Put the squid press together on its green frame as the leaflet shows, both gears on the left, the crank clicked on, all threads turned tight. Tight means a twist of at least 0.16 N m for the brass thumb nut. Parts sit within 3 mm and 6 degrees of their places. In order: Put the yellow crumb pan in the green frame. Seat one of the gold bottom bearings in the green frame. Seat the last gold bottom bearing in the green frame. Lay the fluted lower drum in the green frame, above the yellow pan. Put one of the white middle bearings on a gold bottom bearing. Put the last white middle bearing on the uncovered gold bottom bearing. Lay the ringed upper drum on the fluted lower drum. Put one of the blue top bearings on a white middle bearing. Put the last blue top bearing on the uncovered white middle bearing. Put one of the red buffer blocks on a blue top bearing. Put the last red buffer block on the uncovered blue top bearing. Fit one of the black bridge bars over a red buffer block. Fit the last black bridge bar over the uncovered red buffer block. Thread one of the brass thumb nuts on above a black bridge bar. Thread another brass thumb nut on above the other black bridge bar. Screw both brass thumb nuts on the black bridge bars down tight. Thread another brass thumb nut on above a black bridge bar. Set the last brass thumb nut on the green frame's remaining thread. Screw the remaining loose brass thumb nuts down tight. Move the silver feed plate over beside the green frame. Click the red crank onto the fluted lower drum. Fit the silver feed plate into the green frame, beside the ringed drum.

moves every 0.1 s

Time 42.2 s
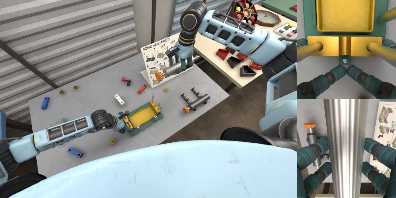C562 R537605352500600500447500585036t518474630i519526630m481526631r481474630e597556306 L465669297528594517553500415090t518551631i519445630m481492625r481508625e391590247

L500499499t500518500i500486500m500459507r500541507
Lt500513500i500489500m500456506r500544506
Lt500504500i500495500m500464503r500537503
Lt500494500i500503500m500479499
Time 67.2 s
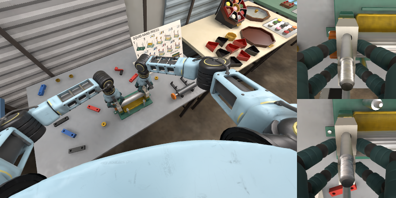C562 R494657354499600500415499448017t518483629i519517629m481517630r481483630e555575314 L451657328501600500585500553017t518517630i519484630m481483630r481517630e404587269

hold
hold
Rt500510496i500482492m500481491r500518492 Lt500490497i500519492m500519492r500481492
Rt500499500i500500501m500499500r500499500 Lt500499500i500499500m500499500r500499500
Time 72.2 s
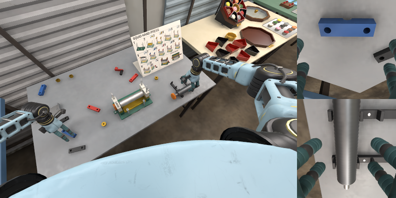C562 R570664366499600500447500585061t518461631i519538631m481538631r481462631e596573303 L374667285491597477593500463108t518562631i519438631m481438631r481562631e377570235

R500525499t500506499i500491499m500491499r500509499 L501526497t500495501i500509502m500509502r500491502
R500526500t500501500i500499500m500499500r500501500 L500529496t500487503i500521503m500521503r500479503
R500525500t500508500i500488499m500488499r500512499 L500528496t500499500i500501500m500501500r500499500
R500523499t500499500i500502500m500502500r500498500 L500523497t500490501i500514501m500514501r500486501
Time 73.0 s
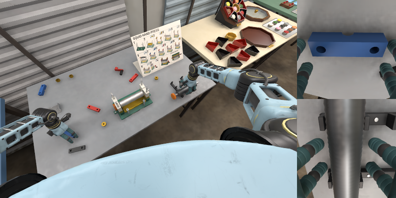C562 R570676366500600500448500585055t518464631i519535631m481535631r481465631e589580304 L374680283490597477593500463104t518560630i519439630m481443632r481557632e380576238

Rt500512500i500488500m500488500r500512500 L501500499t500487500i500512500m500509499r500490499
Rt500506500i500495500m500495500r500505500 Lt500486501i500514501m500510500
Rt500507499i500489498m500489498r500511498 Lt500487501i500514501m500511500r500489500
Rt500515495i500476492m500476492r500524492 Lt500499500i500501500m500511500r500488500
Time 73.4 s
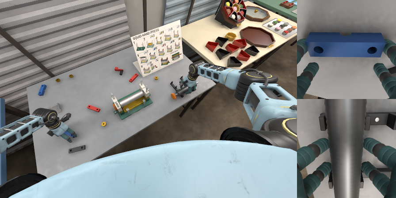C562 R570676366500600501448500585039t518472631i519527631m481527631r481472631e589580304 L374680283490597477593501463086t518549631i519447631m481454631r481546631e380577238

Rt500525491i500463484m500463484r500537484 Lm500511499r500488500
Rt500525490i500463483m500463483r500538483 Lm500511500r500488500
Rt500524491 Lm500512500r500489500
Lt500492501i500512502m500507500r500493500
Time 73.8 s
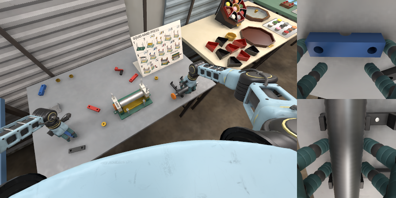C562 R570676366500600501448500585036t518474630i519526630m481526630r481474630e589580304 L374680283490597477593501463088t518550631i519447630m481467631r481532631e380577238

Lt500481500i500529500m500520496r500480495
Lt500470497i500545494m500532488r500468488
Lt500468496i500548492m500532487r500468486
Lt500464494i500553488m500525488r500475488
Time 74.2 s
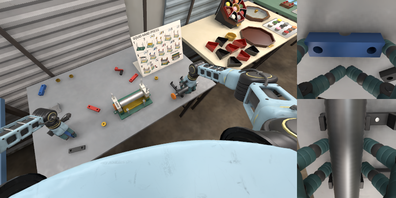C562 R570676366500600501448500585036t518474630i519526630m481526630r481474630e589580304 L374680283490597477593501463083t518547631i519448631m481494623r481505623e380577238

Lm500511495r500489495
Lm500509496
Lr500491496
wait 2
R500488499e505491502 L500492499
R499476499 L500486499
R497460498 L500486499
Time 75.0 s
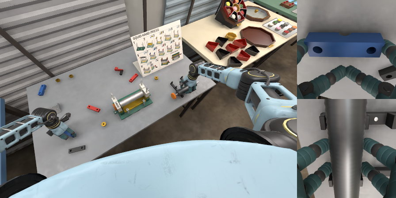C562 R570674366500600501448500585036t518474630i519526630m481526630r481474630e590578303 L374679283490597477593501463083t518547631i519448631m481494624r481505623e379575237

R491450494
R477439487
R461435481
R447438476
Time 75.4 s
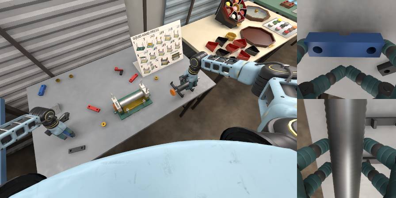C562 R563657363500600501448499585036t518474630i519526630m481526630r481474630e598570302 L373677283490597477593501463083t518547631i519448631m481494624r481505623e379574236

R437444473e498483508
R430450472e488488514
R427454473e480490518
R424459473e470495522
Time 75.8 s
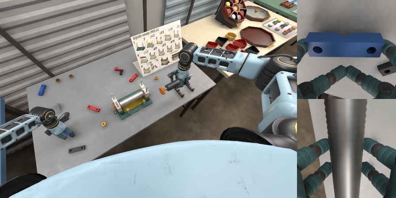C562 R542641355500600501448499585036t518474630i519526630m481526630r481474630e597565305 L374676283490597477593500463083t518547631i519448631m481494624r481505623e379574236

R422462474e462497524
R420466475e454499525
R418470477e446499525
R417474479e439499523
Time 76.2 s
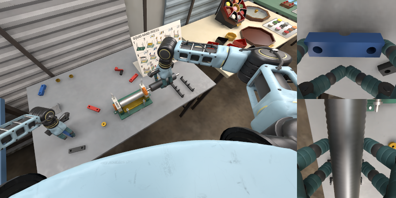C562 R517631348501600501448500585036t518474630i519526630m481526630r481474630e584564312 L374677283490597477593501463083t518547631i519448631m481494624r481505623e379574236

R416478481e433500519
R415484482e426500514
R416492484e422501507
R423508487e424506499
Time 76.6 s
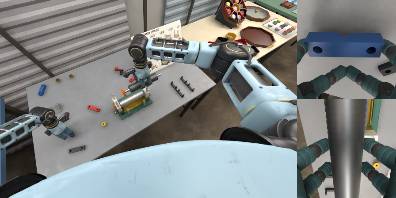C562 R489626342501600500448501585036t518474630i519526630m481526630r481474630e561564317 L374677283490597477593500463083t518547631i519448631m481494624r481505623e379574236

R434524490e431510492
R457538493
R478543496 L502498499
R494543498
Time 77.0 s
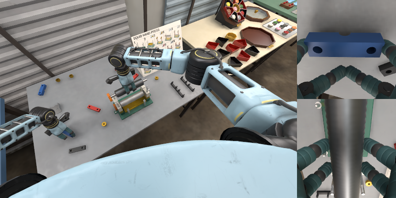C562 R472636340501600500448501585036t518474630i519526630m481526630r481474630e544569315 L374677283490597477593500463083t518547631i519448631m481494624r481505623e380574236

R500537499
R503525499
hold
hold
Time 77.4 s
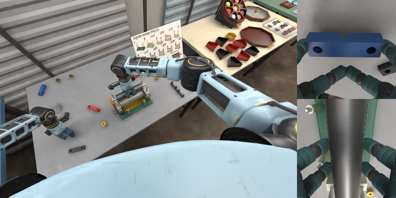C562 R471646340501600500448500585036t518474630i519526630m481526630r481474630e541573312 L374676283490597477593501463083t518547631i519448631m481494624r481505623e379574236

R502499499
hold
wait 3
L502498499
hold
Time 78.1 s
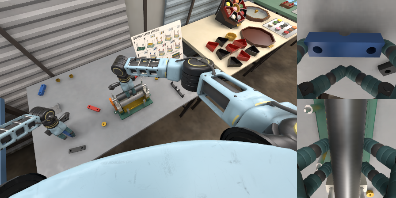C562 R471647340500600501448500585036t518474630i519526630m481526630r481474630e541574312 L374677283490597477593500463083t518547631i519448631m481494624r481505623e380574236

Li500552488m500510495
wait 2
R502503498
R503508498500499499500
R503513498
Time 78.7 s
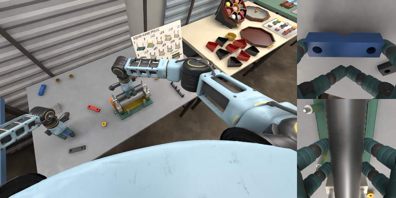C562 R471648340501600500448500585036t518474630i519526630m481526630r481474630e541574312 L374676283490597477593500463083t518547631i519448631m481494624r481505624e379574236

R503514499
R502515498
R502514498
R501509498
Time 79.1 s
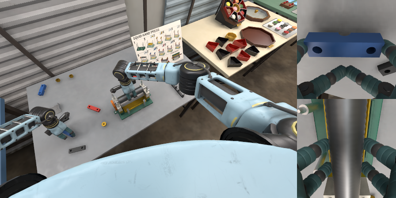C562 R472654340502600500447501585036t518474630i519526630m481526630r481474630e539577310 L374676283490597477593500463083t518547631i519448631m481494624r481505624e380574236

R501503499
hold
hold
hold
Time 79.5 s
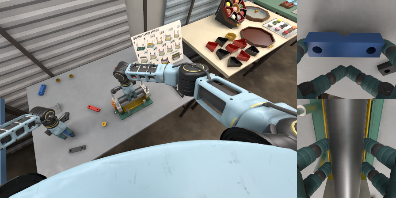C562 R472655340501600500447500585036t518474630i519526630m481526630r481474630e538577310 L374676283490597477593500463083t518547631i519448631m481494624r481505624e380574236

R502498499
R503498500
hold
hold
Rt500523493
hold
hold
R502496499
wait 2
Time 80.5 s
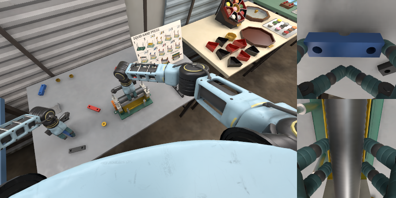C562 R472655340501600500447500585036t518474630i519526630m481526630r481474630e539577310 L374676283490597477593500463083t518547631i519448631m481494624r481505624e380574236

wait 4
Lm500509495r500492495
R502499498t500516495i500473490m500473490r500527490
Rt500505499i500492498m500492498r500508498
Rt500499500i500501500m500501500r500499500
Rt500497500i500503500m500503500r500497500
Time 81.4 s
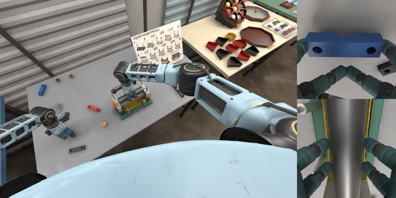C562 R472655340501600500447500585038t518473630i519528631m481528631r481473630e539577310 L374676283490597477593500463083t518547631i519448631m481494624r481505623e379574236

R501499499t500495500i500505500m500505500r500495500
Rt500493500i500506500m500506500r500493500
Rt500495500r500495500
Ri500503500m500503500
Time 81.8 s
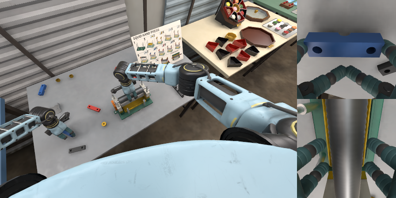C562 R472655341501600500447500585051t518466630i519534631m481534631r481467630e539577310 L374676283490597477593500463083t518547631i519448631m481494624r481505623e380574237

R502498499 L504497501
R502491499t500500501r500499501 L513491506501502500500
R504482498 L524484512501504500500
R513471495500499500500 L538474520501508500500
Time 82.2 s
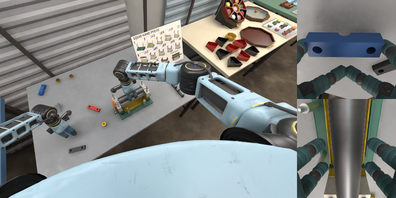C562 R472653340501600500447500585052t518466631i519534631m481534631r481466631e540577311 L378674285490597478592501461083t518547631i519448631m481494624r481505623e380574237

R527465490500498500500t500501500i500498500m500498500r500502500 L549465526500511500500
R545467481499495500500i500499500m500499500r500501500 L556458530500514500500
R561471473499493500500t500501500m500498500r500502500 L560454532500516500500
R570473467499491500500m500499500r500501500e577487503 L562453533500517500500
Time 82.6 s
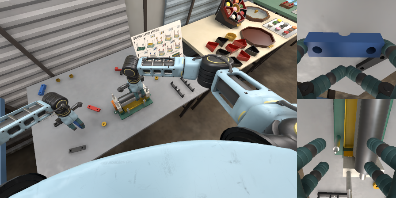C562 R486642334500600501442499582050t518467631i519533631m481533631r481467631e556573315 L396661296487597481584501446083t518547631i519448630m481494624r481505623e380573241

R572471465499489500500t500501500i500498500m500498500r500502500e576482497 L561452533500518500500
R570464471498488499500i500499500m500499500r500501500 L561453533500519500500
R565456483498488499500t500501500m500499500r500502500 L562454533500519500500
R557452506498488499500r500501500 L563456534500518500500
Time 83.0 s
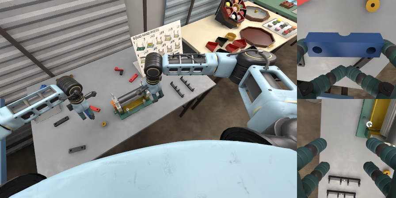C562 R507630327500600501432499574048t518468631i519532631m481532631r481468631e580567313 L415646307483597484571501430083t518547631i519448631m481494624r481505623e383574252

R549453530498488499500t500501500i500498500m500498500r500502500 L564459535499518500500
R539460552499488499500i500499500m500499500r500500499 L564464536499516500500
R532468565499488499500t500501500m500499500r500502500 L562470535499515501500
R526476572499489500500r500500499 L555478530500511501500
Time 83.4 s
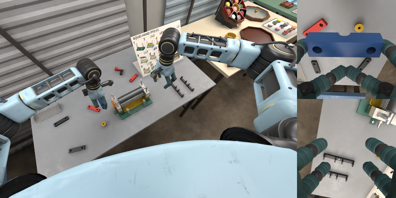C562 R519619340500600500424500565047t518468631i519532631m481531631r481469631e589560311 L433636318480597486559500419083t518547631i519448630m481494624r481505623e394575268

R522482571500491500500r500500501 L544485523500508501500
R518488562500493500500r500499500e482490510 L528491513
R514491549501495500500
R508495530 L504498500501501499500
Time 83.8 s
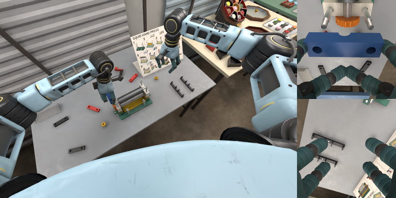C562 R526614363500600498418501558047t518469631i519532631m481531631r481469631e585556313 L444632324478597487553501415083t518547631i519448630m481494624r481505623e402575276

hold
hold
hold
hold
hold
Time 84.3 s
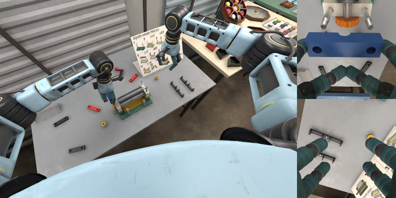C562 R526613365500600499418500557047t518469631i519532631m481531631r481469631e583556314 L445632324479597488553501415083t518547631i519448630m481494624r481505623e402575276

R500499499
hold
L499500498
R499499499 L498500498
hold
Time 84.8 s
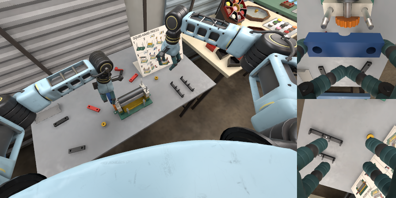C562 R526613365500600500418500557047t518469631i519532631m481531631r481469631e583556314 L444632324479597488553501415083t518547631i519448630m481494624r481505623e402575276

hold
hold
L501500499
L507501501
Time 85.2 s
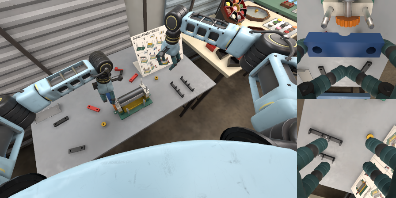C562 R526613365500600500418500557047t518469631i519532631m481531631r481469631e583556314 L444632324479597488553501415083t518547631i519448630m481494624r481505623e402575276

L512504503
L511508503
L508512501500501500500
L504514500
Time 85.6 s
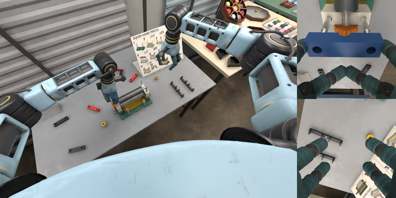C562 R526613365500600500418500557047t518469631i519532631m481531631r481469631e583556314 L447635325479597487553500415083t518547631i519448630m481494624r481505623e405576277

L501516499
L500517498500500500500
L500519498
L500525498
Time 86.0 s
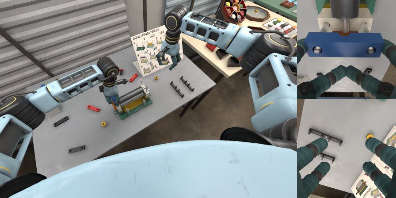C562 R526613365500600500418500557047t518469631i519532631m481531631r481469631e583556314 L448641325479597487552500415083t518547631i519448630m481494624r481505623e406578277

L500530499
L500529499
L500523499
L499514498
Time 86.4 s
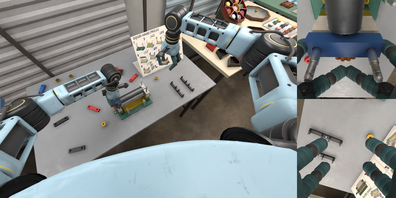C562 R526613365500600500418500557047t518469631i519532631m481531631r481469631e583556314 L448650325478597487553500415083t518547631i519448630m481494624r481505623e408581277

R500499498
hold
L500500499
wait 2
Lt500482499i500527499m500505498r500495498
Lt500501500i500500501m500499500r500499500
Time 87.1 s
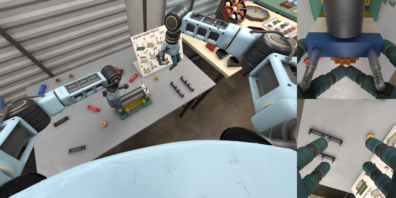C562 R526613365500600500418500557047t518469631i519532631m481531631r481469631e583556314 L448651325479597487552500415084t518547631i519447630m481493624r481505624e409581277

Lt500502500i500498500m500498500r500502500
Lt500504500i500496500m500496500r500504500
Lt500509500i500492500m500482504r500519504
Lt500520500i500486500m500457508r500544508
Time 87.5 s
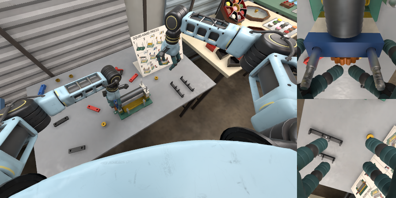C562 R526613365500600500418500557047t518469631i519532631m481531631r481469631e583556314 L448651325479597487552500415097t518554631i519440630m481484626r481515626e409581277

Lt500513500i500490500m500457506r500544507
Lt500503500i500496500m500466502r500535503
Lt500493500i500503500m500482499r500519499
Li500507501
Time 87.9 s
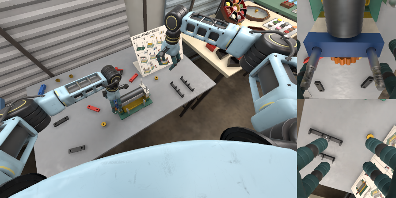C562 R526613365500600500418500557047t518469631i519532631m481531631r481469631e583556314 L448651325479597487552500415111t518561631i519434631m481446631r481553632e409581277

Li500508500
Li500506500m500498500r500502500
L501494499
L503485501r500501500
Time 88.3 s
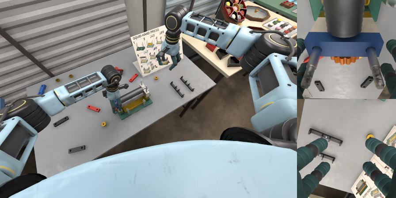C562 R526613365500600500418500557047t518469631i519532631m481531631r481469631e583556314 L448650325479597487552500415100t518558631i519442631m481442631r481557631e409581277

L505469503
L507453504
L494444503t500501500i500499500m500499500r500501500
L470444499
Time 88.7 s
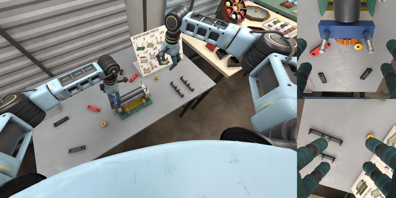C562 R526613365500600499418500557047t518469631i519532631m481531631r481469631e583556314 L448636326479597488552501415101t518559631i519442631m481442631r481558631e407577278

L444451495499501500500i500498500m500498500r500502500e460469483
L425462491t500501500i500499500e453470472
L415472488499502500500t500501500i500499500r500502500
L411479486m500499500
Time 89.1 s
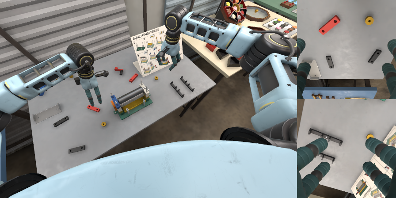C562 R526613365500600499418500557047t518469631i519532631m481531631r481469631e583556314 L425624324479597488551500414104t518560631i519440631m481440631r481560631e393568271

L410484485499502500500t500501500i500499500m500499500
L410487485r500501500
L409490485t500502500i500498500m500499500r500501500
L409493485500501501500m500499500
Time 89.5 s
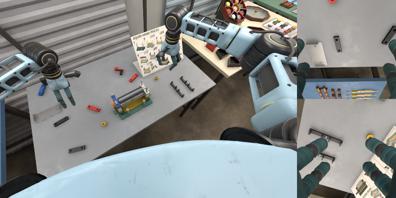C562 R526613365500600500418500557047t518469631i519532631m481531631r481469631e583556314 L400620321480597488550500413106t518561631i519439631m481439631r481561631e382562256

L410497485500502501500m500498500r500501500
L411501486500502501500m500499500r500501500
L419506487
L432510488500501501500
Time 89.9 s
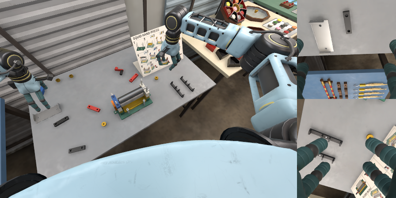C562 R526613366500600500418500557047t518469631i519532631m481531631r481469631e584556314 L371620317480597488548499412108t518562631i519438631m481437631r481562631e377559247

L452510491
L473507494
L489503497
hold
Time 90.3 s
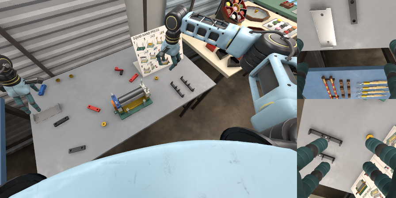C562 R526613366500600500418500557047t518469631i519532631m481531631r481469631e584556314 L359623314479597488548499412108t518562631i519438631m481437631r481563631e377559245

hold
hold
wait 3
L503499500
hold
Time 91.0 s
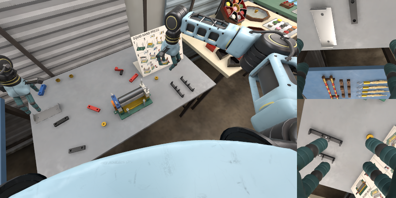C562 R526613366500600500418500557047t518469631i519532631m481531631r481469631e584556314 L359623315479597488548500412108t518562631i519438631m481437631r481563631e377559245

hold
hold
hold
B501501499
B505505493
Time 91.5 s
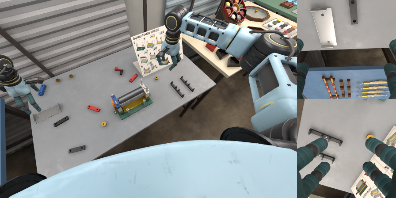C562 R526613366500600500418500557047t518469631i519532631m481531631r481469631e583556314 L359623315479597488548500412108t518562631i519438631m481437631r481563631e377559245

B514513481
B525523467
B534531456
B540536448
